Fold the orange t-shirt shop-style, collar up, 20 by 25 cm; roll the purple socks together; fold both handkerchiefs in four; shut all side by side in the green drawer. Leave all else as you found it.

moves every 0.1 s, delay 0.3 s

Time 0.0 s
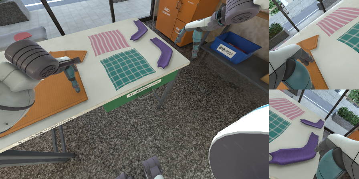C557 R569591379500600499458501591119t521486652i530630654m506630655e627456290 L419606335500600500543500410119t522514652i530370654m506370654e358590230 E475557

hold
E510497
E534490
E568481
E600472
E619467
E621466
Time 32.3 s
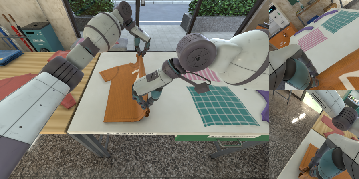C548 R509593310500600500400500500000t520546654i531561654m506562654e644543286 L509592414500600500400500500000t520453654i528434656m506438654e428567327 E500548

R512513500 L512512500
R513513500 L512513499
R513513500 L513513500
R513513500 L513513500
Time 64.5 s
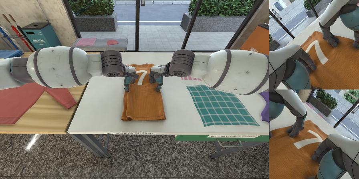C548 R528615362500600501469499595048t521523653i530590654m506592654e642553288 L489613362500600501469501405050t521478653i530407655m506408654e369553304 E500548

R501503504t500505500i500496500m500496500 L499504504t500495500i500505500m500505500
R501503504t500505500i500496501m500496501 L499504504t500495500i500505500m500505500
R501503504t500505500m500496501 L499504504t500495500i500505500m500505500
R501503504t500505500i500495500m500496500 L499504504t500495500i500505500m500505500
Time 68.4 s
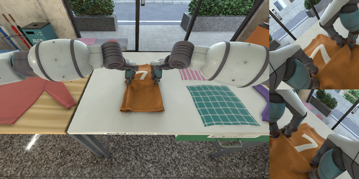C548 R529609369500600500469500595002t520541654i530562655m507564654e640550290 L489608369501600500469501405001t522457654i534435655m506435655e371549306 E500548

R500482514 L500483514500500501500
R501483514 L499483514
R501483514 L499484515
R501483515 L499483515
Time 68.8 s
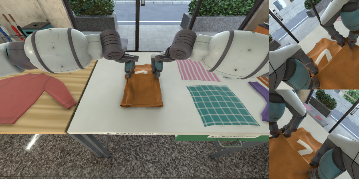C548 R529601374500600500469500595002t520541654i530562655m507564654e638545292 L489600374501600500469500405001t522457654i534435655m506435655e372544307 E500548

R500484515 L500484515
R500484515 L500484515
R501485513e496491505 L500485514e504490503
R501486512 L500486512
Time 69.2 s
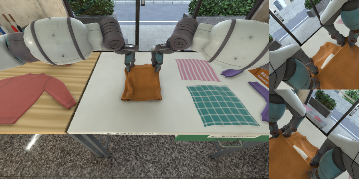C548 R529594380500600500469500595002t520541654i530562655m507564654e636543295 L489593380500600500470500405001t522457654i534435655m506435655e374541309 E500548

R500488509 L499489509
R500491507 L499492507
hold
R501499502
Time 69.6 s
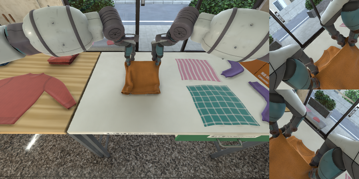C548 R529588386500600500469500595002t520541654i530562655m507564654e634539297 L489587386500600500470500405001t522457654i534435655m506435655e377537311 E500548

L500500500
hold
hold
hold
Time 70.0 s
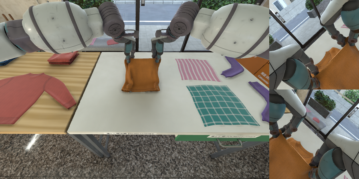C548 R529585388500600500469500595002t520541654i530562655m507564654e633539298 L489585388500600500470500405001t522457654i534435655m506435655e377537311 E500548

hold
R500496502 L500496503
R500492505 L500492506
R500488508 L500488508
R501486510 L500486510
R501484511 L499484511
R500484512e493490506 L499484512
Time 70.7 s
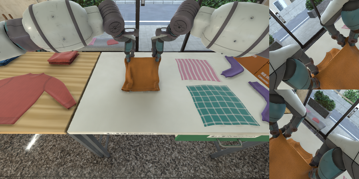C548 R529584389500600500469500595002t520541654i530562655m507564654e632538299 L489583389500600500470500405001t522457654i534435655m506435655e378536312 E500548

R499483512 L499484512
R500482512 L500483512
R501484512 L500484512e506489503
R501483512 L500483512
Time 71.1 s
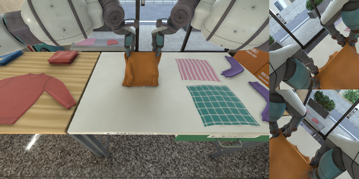C548 R529578394500600500469500595002t520541654i530562655m507564654e630535301 L489576394500600500470500405001t522457654i534435655m506435655e380533313 E500548

R500482512 L500483512
R500483511 L499484512
R500484512 L500483512
R500484512 L500484512
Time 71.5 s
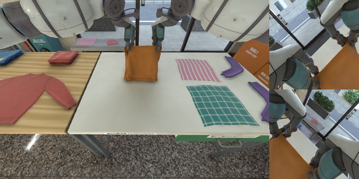C548 R529570399500600500469500595002t520541654i530562655m507564654e627532303 L489570399500600500470500405001t522457654i534435655m506435655e383530315 E500548

R500484511 L500485511
R501486510 L499487510
R500489507e496491502 L500489508
R500492505e498494501 L500491506
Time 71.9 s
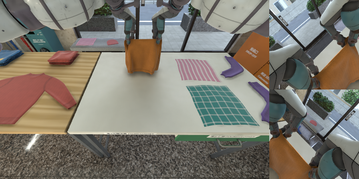C548 R529563404500600500469500595001t520541654i530562655m507564654e624530306 L489563404500600500470500405001t522457654i534435655m506435655e386527316 E500548

R501495503e498497502 Le502495500
R501499501
hold
hold
